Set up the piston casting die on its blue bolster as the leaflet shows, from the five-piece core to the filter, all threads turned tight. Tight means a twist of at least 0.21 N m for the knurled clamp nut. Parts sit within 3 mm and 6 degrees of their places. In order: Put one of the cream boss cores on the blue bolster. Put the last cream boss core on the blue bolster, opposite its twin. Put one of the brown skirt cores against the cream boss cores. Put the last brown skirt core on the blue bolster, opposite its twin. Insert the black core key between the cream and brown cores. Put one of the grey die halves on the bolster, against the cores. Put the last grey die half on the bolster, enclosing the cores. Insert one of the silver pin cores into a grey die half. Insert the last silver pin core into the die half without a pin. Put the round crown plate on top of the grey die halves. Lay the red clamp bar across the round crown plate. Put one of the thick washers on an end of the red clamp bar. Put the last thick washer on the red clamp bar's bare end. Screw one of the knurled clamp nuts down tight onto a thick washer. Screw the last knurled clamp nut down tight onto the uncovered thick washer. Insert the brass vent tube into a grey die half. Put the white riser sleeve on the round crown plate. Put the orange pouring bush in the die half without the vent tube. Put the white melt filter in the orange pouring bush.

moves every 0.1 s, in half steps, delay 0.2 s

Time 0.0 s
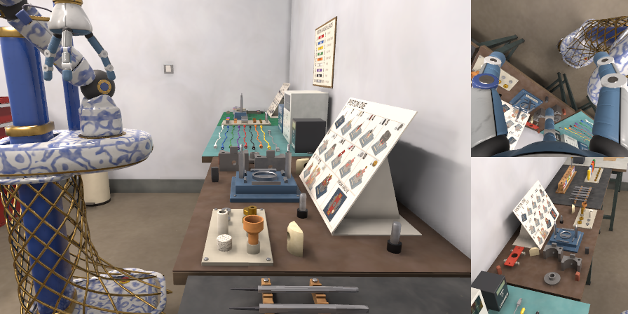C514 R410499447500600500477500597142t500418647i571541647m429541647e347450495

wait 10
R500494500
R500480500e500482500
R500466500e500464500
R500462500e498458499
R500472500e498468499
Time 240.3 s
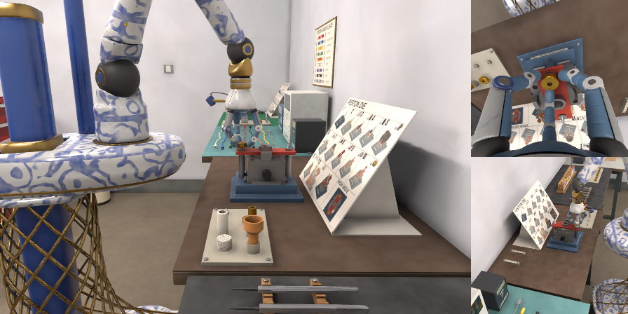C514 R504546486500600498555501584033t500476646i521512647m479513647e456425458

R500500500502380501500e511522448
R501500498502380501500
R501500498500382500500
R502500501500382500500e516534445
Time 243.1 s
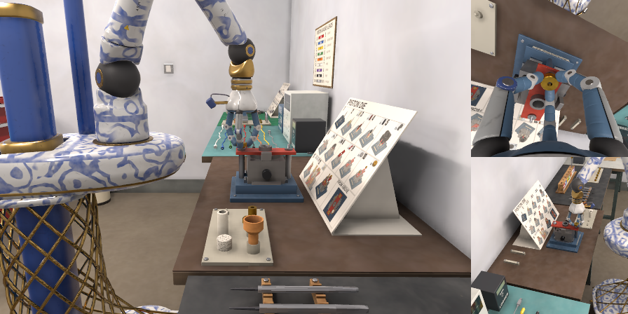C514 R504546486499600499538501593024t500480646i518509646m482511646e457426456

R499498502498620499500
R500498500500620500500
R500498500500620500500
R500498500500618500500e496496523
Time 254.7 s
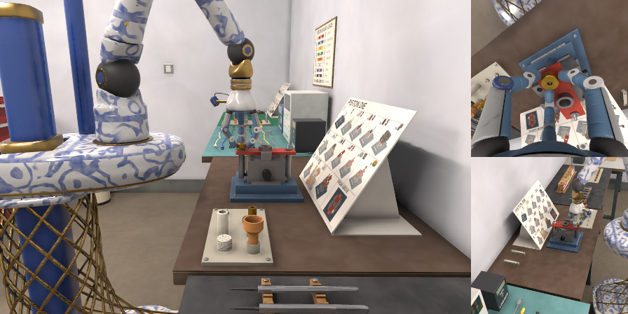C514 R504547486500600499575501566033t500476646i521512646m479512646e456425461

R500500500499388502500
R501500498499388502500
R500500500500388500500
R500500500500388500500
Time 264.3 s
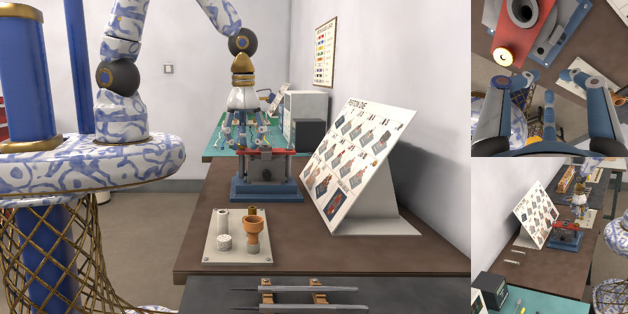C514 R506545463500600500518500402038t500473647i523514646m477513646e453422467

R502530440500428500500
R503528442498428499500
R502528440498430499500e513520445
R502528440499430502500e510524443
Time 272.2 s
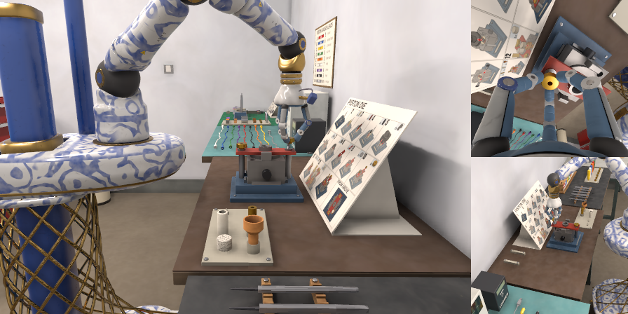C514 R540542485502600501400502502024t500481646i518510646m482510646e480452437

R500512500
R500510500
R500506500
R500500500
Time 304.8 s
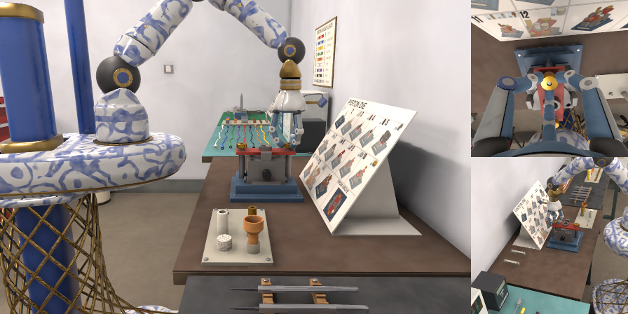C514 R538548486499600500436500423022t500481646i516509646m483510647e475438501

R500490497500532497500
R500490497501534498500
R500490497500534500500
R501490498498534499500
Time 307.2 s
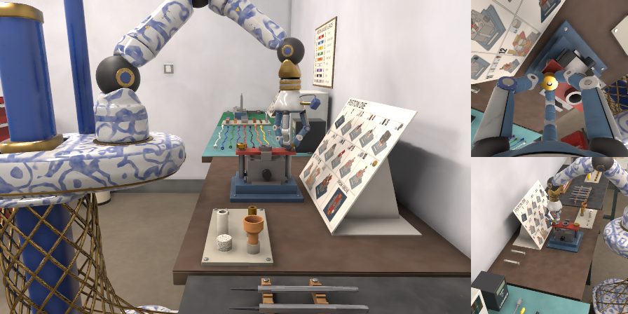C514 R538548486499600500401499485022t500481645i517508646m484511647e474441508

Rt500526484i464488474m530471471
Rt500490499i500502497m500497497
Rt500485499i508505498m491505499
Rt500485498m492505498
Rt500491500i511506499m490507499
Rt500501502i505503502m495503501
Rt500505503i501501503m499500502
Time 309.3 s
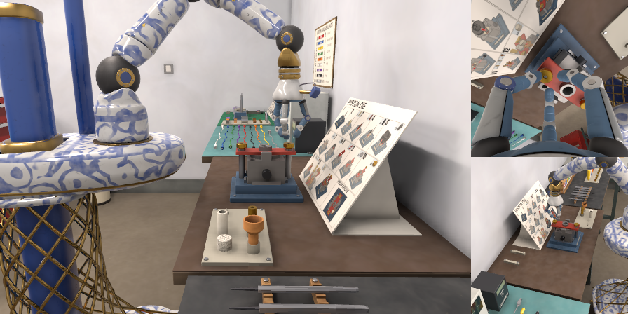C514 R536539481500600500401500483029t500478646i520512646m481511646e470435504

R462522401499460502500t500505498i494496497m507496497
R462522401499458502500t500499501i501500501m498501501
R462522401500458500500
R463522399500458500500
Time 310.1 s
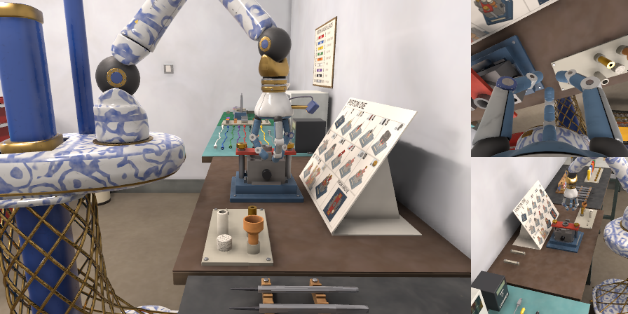C514 R521548441500600502426502432025t500479647i518510646m482510646e474433479

R462520401500462500500
R465522409499472502500
R471524424499482502500
R483530453500490500500
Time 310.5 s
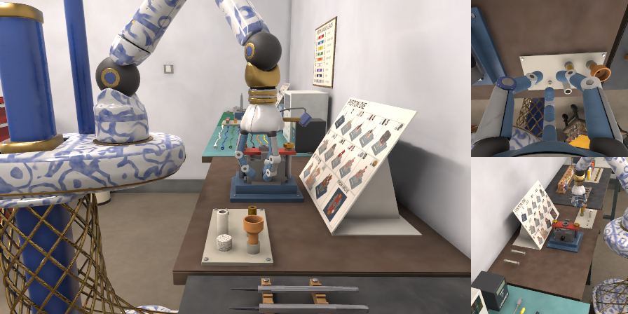C514 R513552420500600502449502414025t500479647i518510646m482510646e476436465

R491534479
R498524493
hold
hold
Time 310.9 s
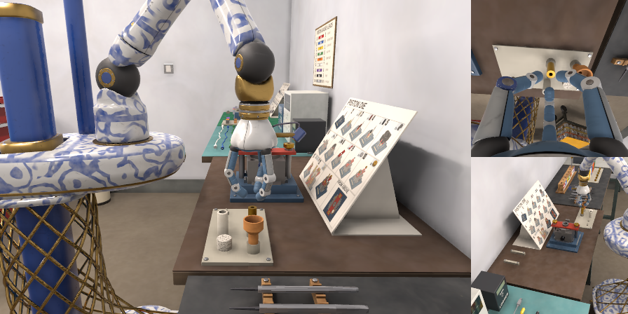C514 R510559412500600503454502411025t500479647i518510646m482510646e479440458

hold
R500514500
R500528500498500499500
R500534500
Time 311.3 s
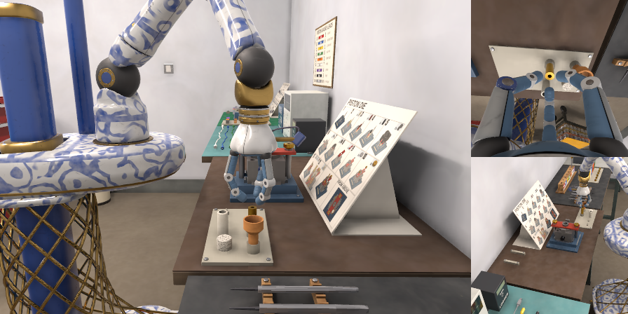C514 R510560412500600503454502411025t500479647i518510646m482510646e479440458

R499530502
R499518502
hold
hold
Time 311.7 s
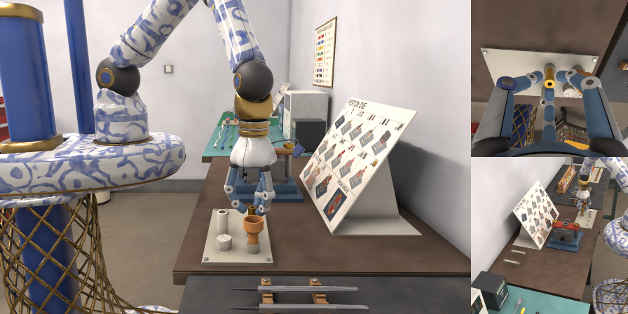C514 R510566412500600502454502411025t500479647i518510646m482510646e482443456

Rt500503500i498499500m502499500
Rt500506500i496498500m504498500
Ri496498500
Rt500506500i496498500m504498500
R500500500t500506500i496498500m504498500
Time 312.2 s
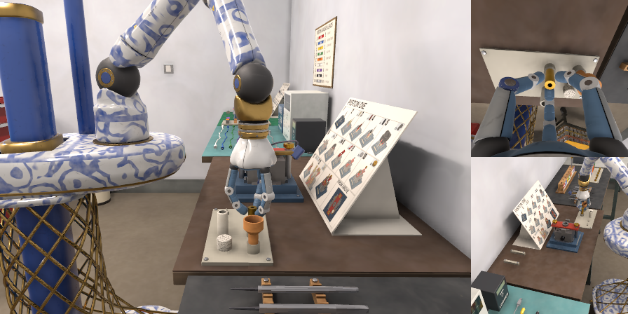C514 R510566412501600502454502411018t500484647i516509647m485509646e482443456

Rt500501500i496498500m499500500
Rt500502498i497498498m503498498
Rt500506497i494496496m507495496
Rt500507497i493496496m509495496
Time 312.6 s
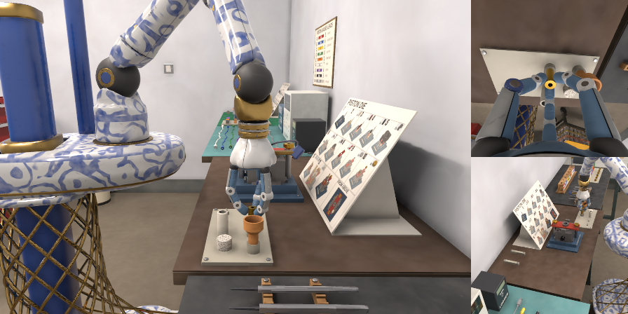C514 R510566412501600502454502411015t500486647i513508647m485508646e482443456

Rt500507497
hold
hold
R500488500
R500476500
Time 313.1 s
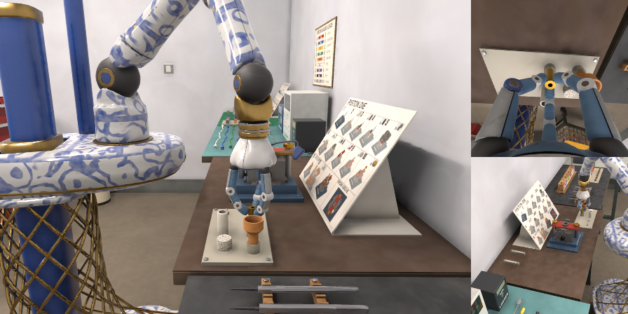C514 R510566412501600502454502411013t500487647i513507646m486508646e482443456

R500460503
R505448510
R515446529500496500500t500507497i492496496m509494496
R526450552500492500500t500508496i490495495m510494495
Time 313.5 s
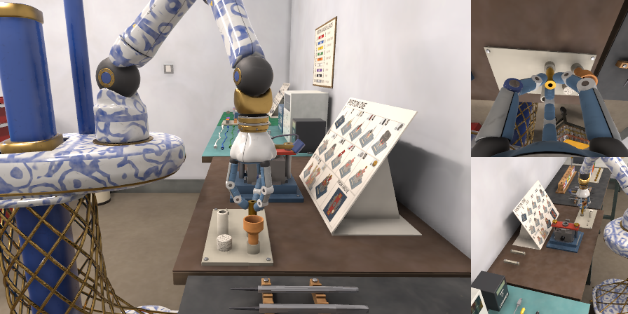C514 R510560412501600502454502411013t500487647i513508646m486508646e478439459

R538456575499484502500i489494494m511493494
R546462590502476501500
R549464599502472501500t500508496
R547464599502470501500
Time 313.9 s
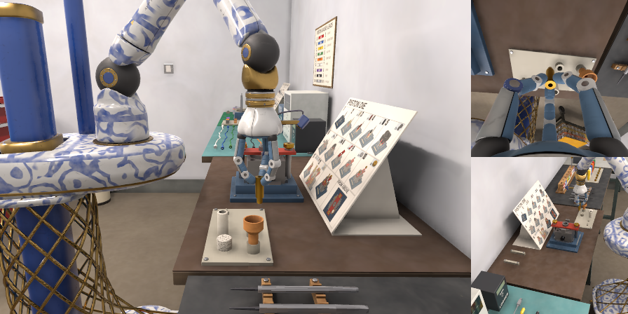C514 R516550424500600501462501407013t500487646i513507646m487508646e474434469

R541464602500470500500
R536464602501470498500
R530464603503470500500
R526464605502468501500
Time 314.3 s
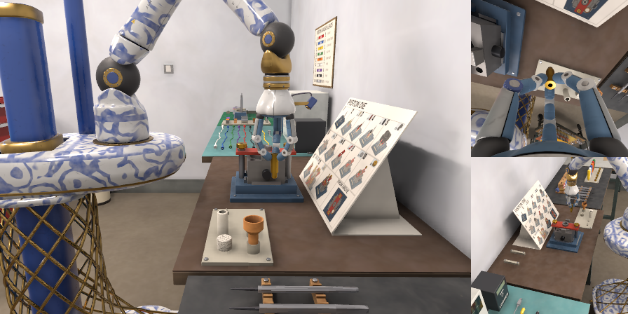C514 R525543445500600501483501401013t500487646i513507646m487508646e470430479

R520462608500468500500
R513462607500470500500
R507464607502470501500
R506468606502470501500
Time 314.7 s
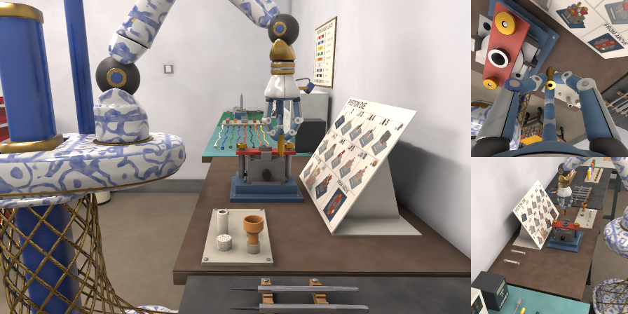C514 R530535467500600501506501400013t500487646i513507646m487508646e465428486

R504478602503474500500
R501494591503480500500
R501524569502486501500
R501550548500490500500
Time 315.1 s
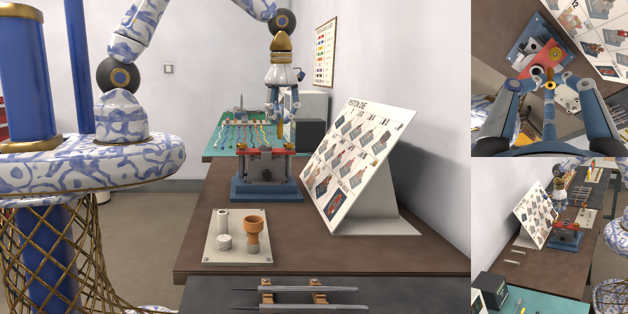C514 R531529489499600501526501403013t500487646i513507646m487508646e462427491

R502556525
R501546508
R499526502
hold
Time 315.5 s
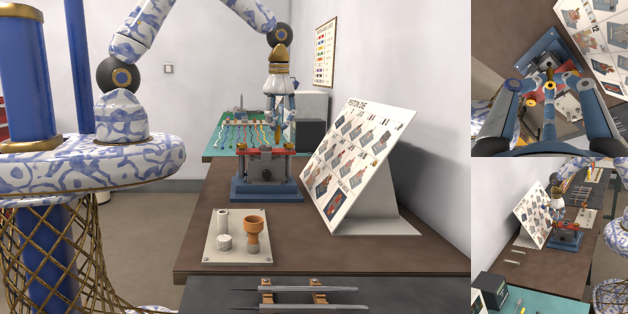C514 R531539497499600501532501405012t500487646i513507646m487508646e466430495

Ri490495495m511492494
hold
hold
R498502499
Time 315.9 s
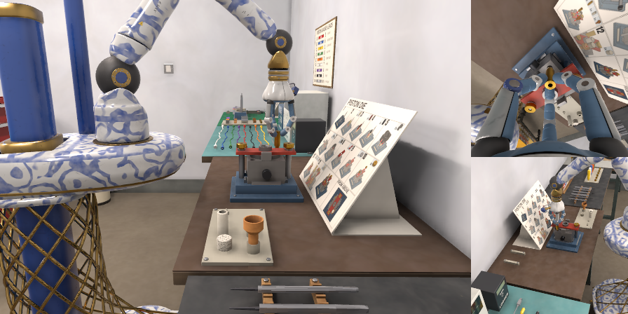C514 R531541498499600501532502405013t500487646i513507646m487508646e467430495

R498506499499500502500
R498510499
R500510500
R500510500
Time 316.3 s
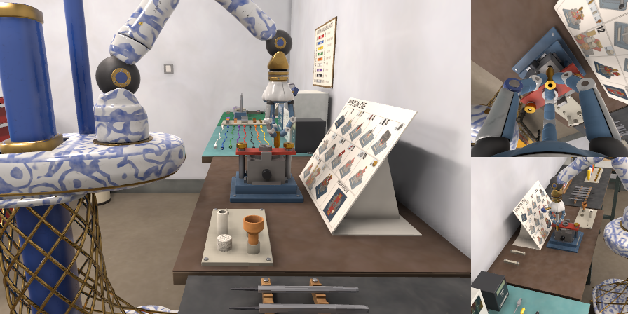C514 R531542497498600501532501405013t500487646i513507646m487508646e467431496

R500510500
R500510500
R500510500
R500510500
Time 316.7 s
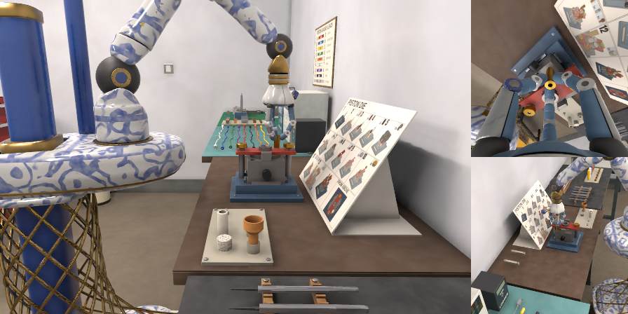C514 R531544498498600501532501405013t500487646i513507646m487508646e469432496

R500510500
R498506499
R498502499
hold
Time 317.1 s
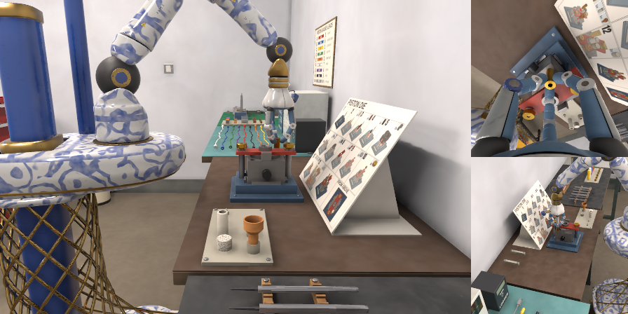C514 R531546498498600501532501405012t500487646i513507646m487508646e470432496

hold
R500500500
hold
hold
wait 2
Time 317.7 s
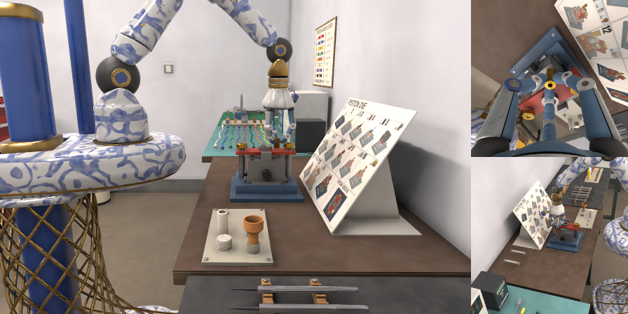C514 R531546498498600501532501405012t500487646i513507646m487508646e470432496

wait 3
Rt500506498i493497497m508495496
Rt500502499i498499499m502499499
R500500500t500499500i501500500m499500500
Rt500499500i501501500m499501500
Rt500498500i501501500m498501500
Rt500498500i502501500m498501500
Rt500494500i504503500m496502500
Ri504502500m497502500
Ri502501500
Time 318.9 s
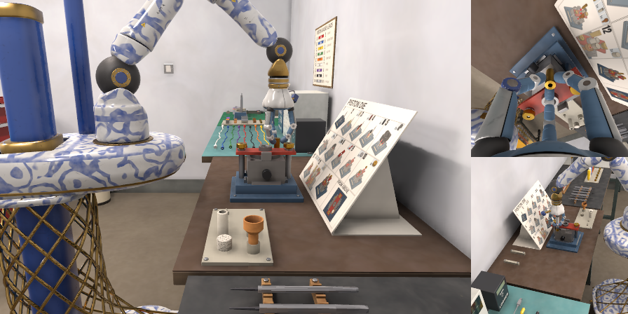C514 R531546498498600501532501405020t500483647i516509646m483510647e470433496

hold
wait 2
R500482500t500497500i502501500m498501500
R498462496
R493452486
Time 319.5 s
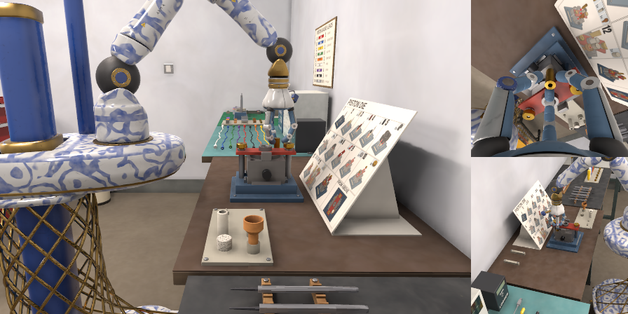C514 R531546498498600501532501405026t500479647i518510646m481511647e469432496

R488456474500504500500i501501500
R480478450499510502500
R469504426499516502500
R461520408500526500500
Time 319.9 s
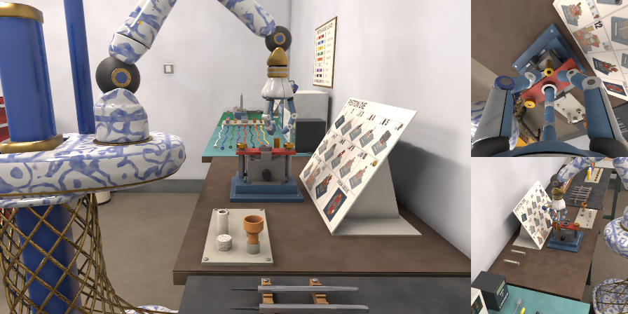C514 R529537494499600501530501405031t500476647i520511646m480512647e463428493

R456524401500534500500
R455526400500538500500
R456526398499540502500
R458526399499540502500
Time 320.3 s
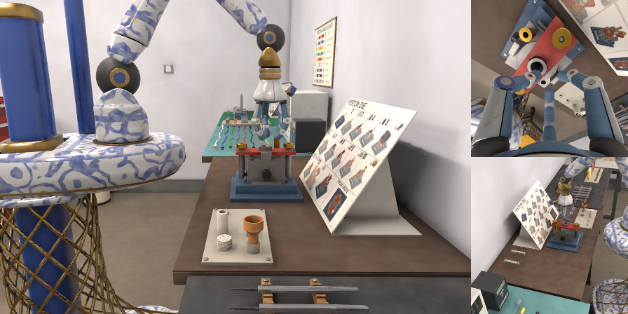C514 R521541475499600501510501401031t500476647i520512646m479512647e462426486

R456526398499538502500
R456526398498538499500
R456526398498540499500
R456526398497540500500
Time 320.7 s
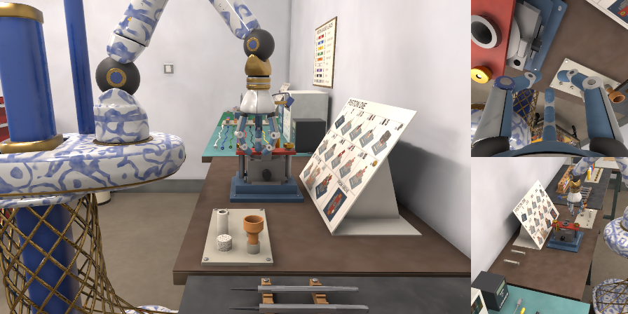C514 R512547454499600502481502402031t500476647i520512646m479512647e464427479

R455526400499538502500
R456526398500536500500
R456526398498534499500
R460526409497526500500
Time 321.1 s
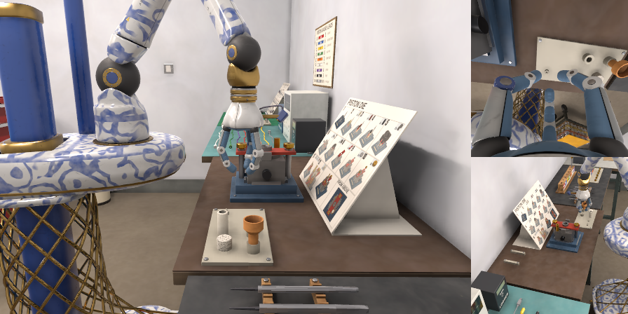C514 R503553433499600502454502411031t500476647i520512646m479512647e469430470

R466526423499516502500
R478532452
R491536477498502499500
R497524495
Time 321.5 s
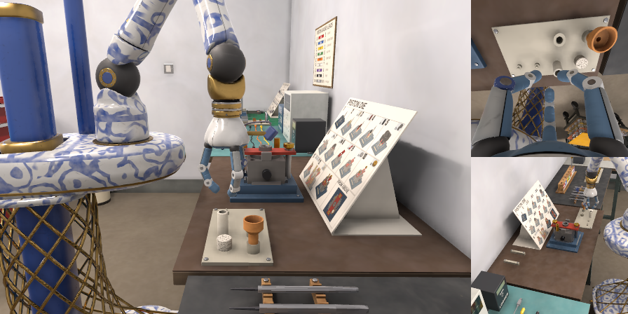C514 R495559415500600502440502420031t500476647i520512646m479512647e473435459

hold
R500500500
hold
R500502500
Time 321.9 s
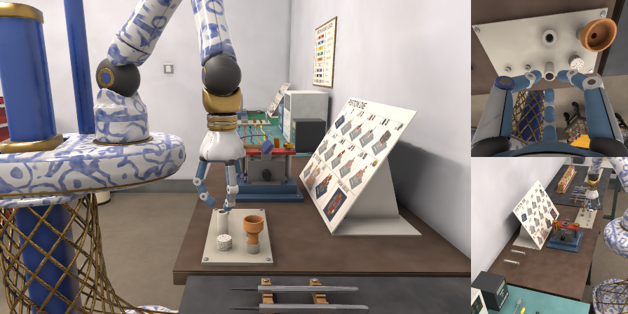C514 R495563413500600502440502420031t500476647i520512646m479512647e474436457

R500512500
R500524500
R500530500
R500530500
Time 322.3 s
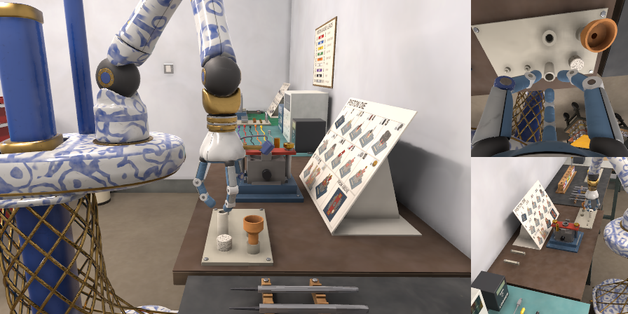C514 R495564413500600502440502420031t500476647i520512646m479512647e475437456

R499518502
R500506500
hold
hold
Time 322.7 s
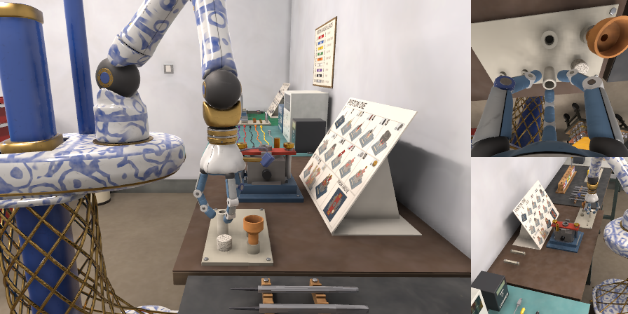C514 R495569413500600502440501420031t500476647i520512646m479512647e477440454

Rt500504500i498499500m503498500
Rt500506500i496497500m504497500
Rt500506500m505497500
Rt500506500i496497500m505497500
Rt500506500i496498500m505497500
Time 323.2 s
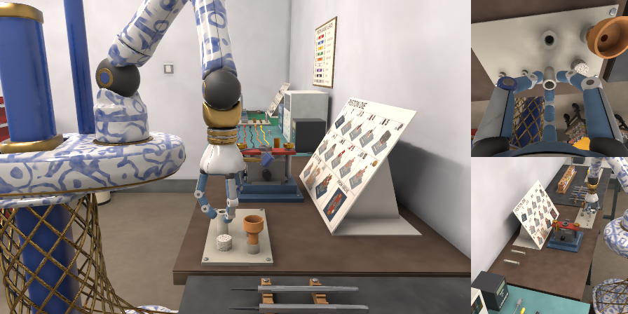C514 R495569413500600502440502420023t500482647i517510647m483510647e477440454

Rt500501500i495498500m501500500
Rt500503498i496498498m505497497
Rt500507496i493495496m509495495
Rt500509496i491495495m511493494
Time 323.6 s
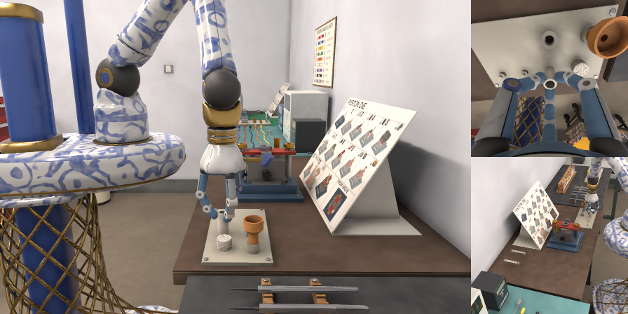C514 R495569413500600502440502420019t500483647i515509647m484509647e477440454

Rt500507497i492496496m508495496
hold
hold
R500480500
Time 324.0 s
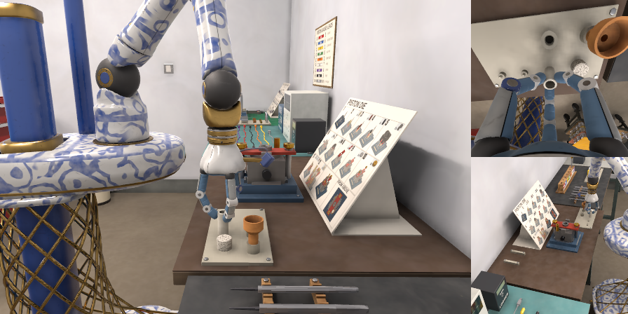C514 R495569413500600502440502420017t500485647i515509647m485509647e477440454

R499460504
R502448523500498500500
R506444545502492501500
R509450572500482500500t500508496i491495495m510494495
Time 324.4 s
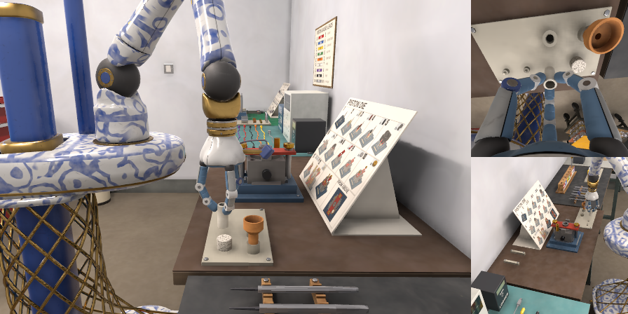C514 R495563415501600502440502420017t500485647i515509647m485509647e474435458

R511458594500474500500i490494494m511493494
R513460604500470500500t500509496i489494494
R514460605500466500500
R520462605500464500500
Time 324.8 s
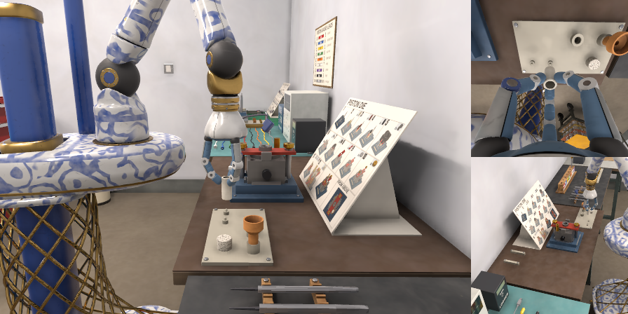C514 R497553433501600501455501411017t500485647i515508646m485509646e464427471

R527462603502464501500
R535460600503464500500
R541460596503464500500
R546460593501464498500
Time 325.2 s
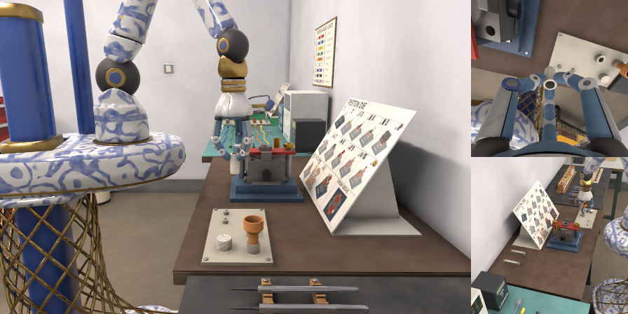C514 R502545454501600501480501402017t500485647i515508646m485509646e454422480

R553462591501464498500
R557462590501468498500
R558464585501472498500
R550470573501480498500
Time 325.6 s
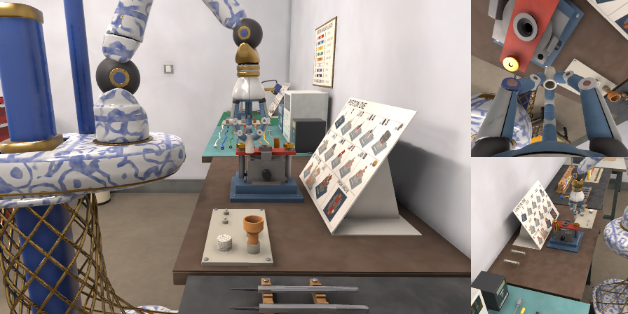C514 R512536473501600501505501400017t500485647i515508646m485509646e451421484

R540482558503488500500
R525504535
R512522516
R505520504
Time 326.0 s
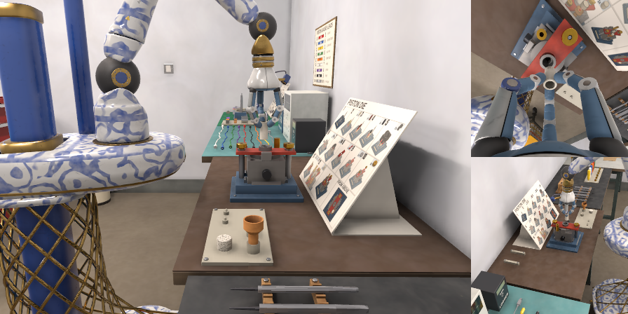C514 R521533486501600501515501401017t500485647i515508646m485509646e455423488

R500508500
hold
hold
hold
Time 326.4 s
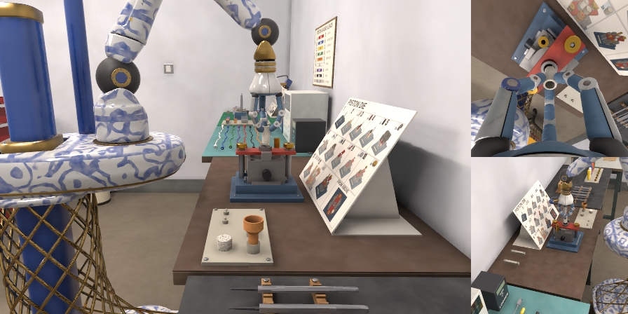C514 R521536486501600502515502401017t500485647i515508646m485509646e456424489

R500504500499500502500
R502508501498500506500
R502510501
R500508500
R498508499
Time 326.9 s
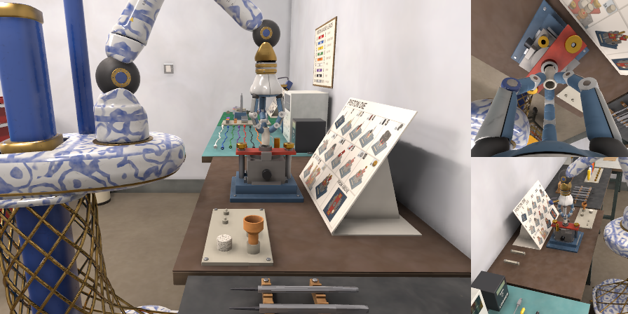C514 R522537486499600501515501401017t500485647i515508646m485509646e458425490

R500510500
R500510500
R500510500m511492494
R500510500
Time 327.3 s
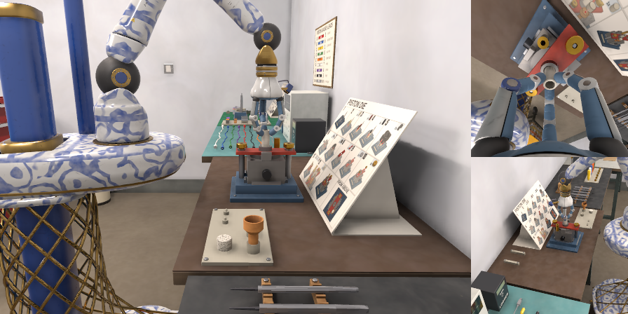C514 R521539486499600501515501401017t500485647i515508646m485509647e460426490

R500510500
R500510500
R500510500
R500510500
